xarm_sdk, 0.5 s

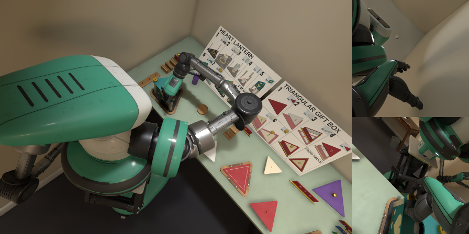R 346 -157 132, -2 1 -100, -92 38 2, 7, tips 17 32 107, 19 63 109, 6 45 71, -10 42 63, -22 40 57. L 223 305 240, 53 65 54, 3 62 -78, 96, tips 15 12 123, 21 -106 124, 4 -106 125, -13 -107 122, -28 -104 102. Base. Camera -99 -195 945, 40 0 -92, 22 -97 10
right.set_servo_cartesian([345.9, -157.3, 131.6, 179.0, 0.0, -112.4])
right.set_gripper_position(61)
right.move_thumb(16.8, 31.9, 107.2)
right.move_index(19.4, 63.1, 109.0)
right.move_middle(6.3, 44.7, 71.1)
right.move_ring(-9.8, 41.8, 63.2)
right.move_little(-21.8, 40.2, 57.4)
left.set_servo_cartesian([222.8, 304.6, 240.0, -55.3, 18.2, -27.0])
left.set_gripper_position(850)
left.move_thumb(15.1, 12.0, 123.1)
left.move_index(21.1, -105.7, 124.2)
left.move_middle(4.0, -106.3, 125.3)
left.move_ring(-12.5, -106.9, 121.6)
left.move_little(-28.1, -104.4, 102.2)
base.move(0.0, 0.0, 0.0)

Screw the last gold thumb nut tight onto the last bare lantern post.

right.set_servo_cartesian([345.3, -157.8, 131.2, 179.1, 0.0, -112.4])
right.set_gripper_position(113)
right.move_thumb(16.7, 27.8, 106.7)
right.move_index(19.5, 67.1, 108.5)
right.move_middle(6.3, 44.7, 70.3)
right.move_little(-21.5, 40.2, 57.5)
left.set_servo_cartesian([222.5, 304.4, 240.2, -55.3, 18.1, -27.0])
left.move_middle(4.0, -106.2, 125.3)
base.move(-0.1, 0.1, 0.0)
